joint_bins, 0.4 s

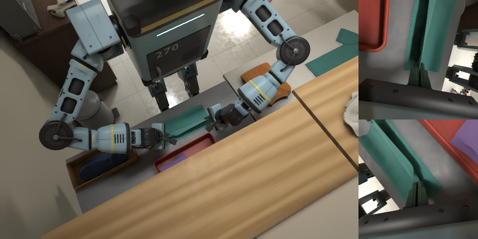R joints 72 57 -106 118 74 -48 3, 269 -186 36, -15 37 -91, 82 -47 -33, 2. L joints 86 19 -118 93 106 -53 -27, 290 29 34, -44 -24 -86, -89 6 44, 2. Torso joints 500. Base. Camera 610 -234 1045, -35 13 -93, 47 88 -6

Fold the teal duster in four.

127 128 129 126 126 131 127 7 126 127 130 122 132 124 123 7 128 128 128 128
